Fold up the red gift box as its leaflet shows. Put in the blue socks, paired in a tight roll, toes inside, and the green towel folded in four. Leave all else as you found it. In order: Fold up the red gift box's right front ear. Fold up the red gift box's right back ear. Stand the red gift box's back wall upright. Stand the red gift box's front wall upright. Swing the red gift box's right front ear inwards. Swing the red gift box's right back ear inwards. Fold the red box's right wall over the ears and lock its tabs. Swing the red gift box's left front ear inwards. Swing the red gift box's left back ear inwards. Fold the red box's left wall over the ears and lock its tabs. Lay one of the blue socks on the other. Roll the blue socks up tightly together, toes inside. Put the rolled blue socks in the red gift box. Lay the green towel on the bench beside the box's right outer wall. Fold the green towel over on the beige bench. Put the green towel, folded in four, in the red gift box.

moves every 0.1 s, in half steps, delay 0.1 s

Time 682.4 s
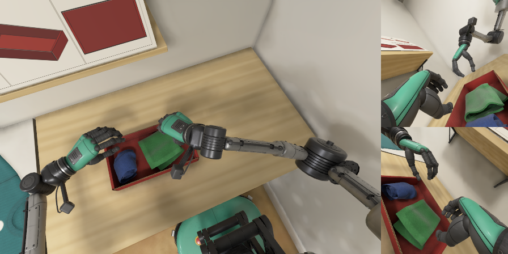C567 R481638297486598511424483563040t515519624i521574625m504574625r488575621l473577609e588623277 L438636291558565550451576458037t515479624i521427625m504427625r487427622l473425610e431611186

R463518478492522491500 L490488496e503504503
R466522478492520491500 L491490498e503504503
R469526481492520491500 L491494498e502506504
R472528483492520491500 L493494499e503506503
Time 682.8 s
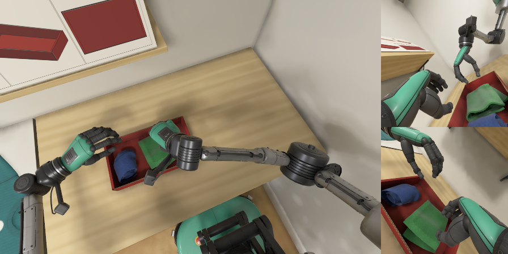C567 R473642293494600506433492574040t515519624i521574625m504574625r488575621l473577609e576623274 L436635290558565550451576458037t515479624i521427625m504427625r487427622l473425610e432612186

R473532485491518492500e457486492 L497496497e503508503
R473534485490514494500e465478501 L498494499e504508501
R479536490490512494500e473476506 Le505508504
R488538495492510493500e481480507
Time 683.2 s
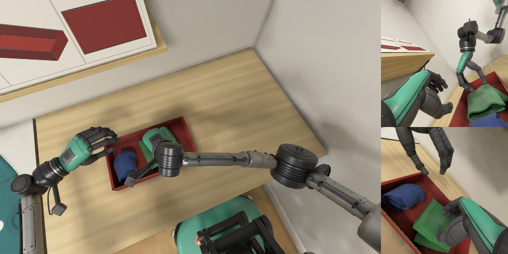C567 R468649290500600499442501582040t515519624i521574625m504574625r488575621l473577609e567620272 L435634290558564550451576458037t515479624i521427625m504427625r487427622l473425610e433613186

R496538499495506496500e494484510
R498536499e502486513
R500528500e505490510
R502520501e503492508
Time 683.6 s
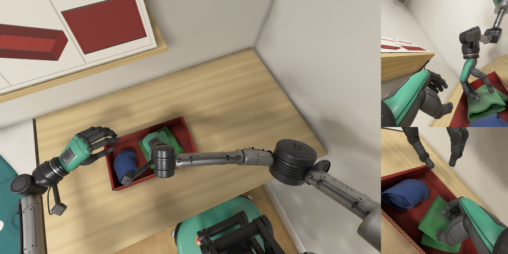C567 R467657289503600496446505584040t515519624i521574625m504574625r488575621l473577609e564617274 L435634290558564550451576458037t515479624i521427625m504427625r487427622l473425610e433614186

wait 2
R500500500
hold
Rt500503500i500498500m500498500r500497500l500498500
Rt500505500i500496500m500496500r500495500l500496500
